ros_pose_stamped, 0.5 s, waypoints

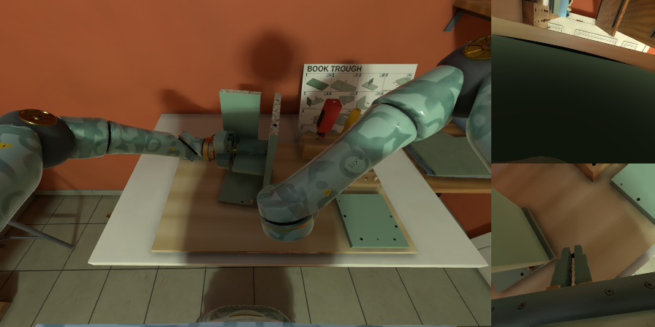R 375 -113 120, 47 -26 -84, -49 -87 -1, 6. L 493 -39 181, -16 -99 0, -1 1 100, 15. Base. Head 0 50. Camera 148 0 556, 64 0 -77, 0 -100 0
right_pose: {position: {x: 0.3748, y: -0.1132, z: 0.1199}, orientation: {x: 0.928, y: -0.246, z: 0.272, w: 0.068}}
right_gripper: {position: 0.0062}
left_pose: {position: {x: 0.4934, y: -0.0388, z: 0.1806}, orientation: {x: 0.703, y: -0.061, z: -0.051, w: 0.707}}
left_gripper: {position: 0.0146}
base: {forward: 0.0000, left: 0.0000, turn_left: 0.000}
head: {pan: 0.003, tilt: 0.872}

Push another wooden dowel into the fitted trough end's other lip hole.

right_pose: {position: {x: 0.3970, y: -0.0062, z: 0.1014}, orientation: {x: 0.955, y: -0.109, z: 0.276, w: 0.028}}
right_gripper: {position: 0.0000}
left_pose: {position: {x: 0.4937, y: -0.0387, z: 0.1803}, orientation: {x: 0.700, y: -0.067, z: -0.044, w: 0.710}}
left_gripper: {position: 0.0005}
base: {forward: 0.0001, left: 0.0000, turn_left: 0.000}
